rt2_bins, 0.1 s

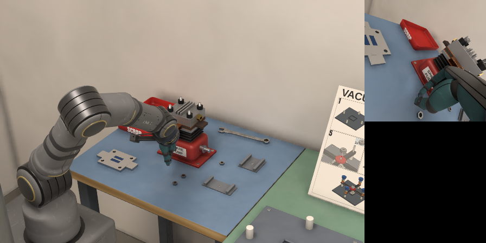R 431 -81 873, 0 0 -100, 92 38 0, 3, tips 13 28 104, 13 49 105, 6 38 52. Camera -676 -940 1847, 69 50 -52, 57 -82 -4

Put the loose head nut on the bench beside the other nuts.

0 128 128 122 128 128 128 255 128 128 128 128 128 128 128 128 128
